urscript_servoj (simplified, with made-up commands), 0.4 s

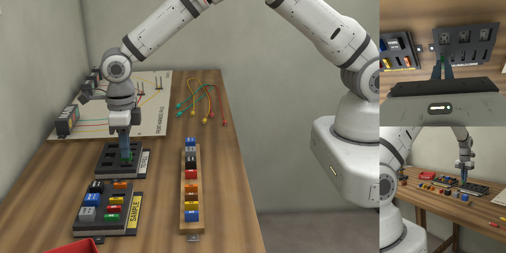R joints -5 44 84 0 52 7, 680 56 70, 1 0 -100, -3 -100 0, 8. Torso joints 453. Camera 533 1019 558, -2 -91 -41, -100 3 -4
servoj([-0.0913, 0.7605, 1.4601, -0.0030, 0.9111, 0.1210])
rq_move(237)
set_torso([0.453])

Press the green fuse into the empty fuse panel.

servoj([-0.0928, 0.7701, 1.4594, -0.0030, 0.9026, 0.1226])
rq_move(255)
